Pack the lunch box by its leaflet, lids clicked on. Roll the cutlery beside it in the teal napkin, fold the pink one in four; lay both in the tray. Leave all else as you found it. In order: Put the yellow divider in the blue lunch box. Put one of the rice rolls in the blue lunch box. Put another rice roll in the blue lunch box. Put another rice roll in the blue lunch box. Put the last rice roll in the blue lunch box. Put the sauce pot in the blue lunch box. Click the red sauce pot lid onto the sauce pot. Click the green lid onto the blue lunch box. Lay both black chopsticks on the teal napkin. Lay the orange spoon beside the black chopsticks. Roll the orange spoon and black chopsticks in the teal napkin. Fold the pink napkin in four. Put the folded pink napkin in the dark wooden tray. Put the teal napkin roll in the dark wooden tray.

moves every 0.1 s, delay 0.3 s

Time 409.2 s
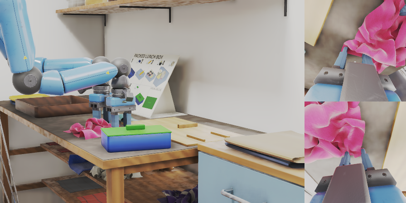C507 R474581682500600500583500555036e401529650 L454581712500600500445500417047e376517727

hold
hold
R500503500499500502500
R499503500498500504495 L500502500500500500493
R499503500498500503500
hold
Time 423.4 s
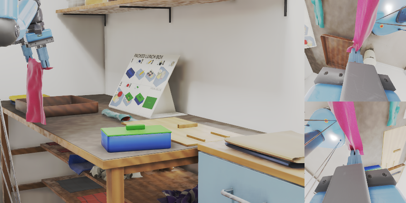C507 R403522709520597511586477545002e389490627 L376520761520597511414523455002e297483716

hold
hold
hold
hold
hold
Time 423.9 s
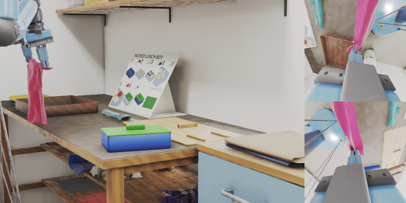C507 R403522709520597511586478545002e389490627 L376520761520597511414523455002e297483716

hold
hold
hold
hold
hold
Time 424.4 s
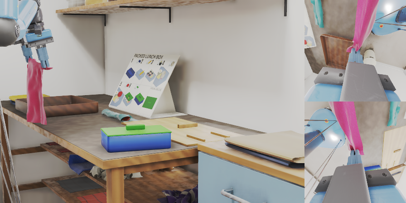C507 R403522709520597511586478545002e389490627 L376520761520597511414523455002e297483716

R502505499 L501504500500500501500
R502510500499500501500 L501509500499500502500
R503515501499500502500 L502514501499500502500
R504518502499500502500 L504517502499499502500
R506517503498500502500 L508517504
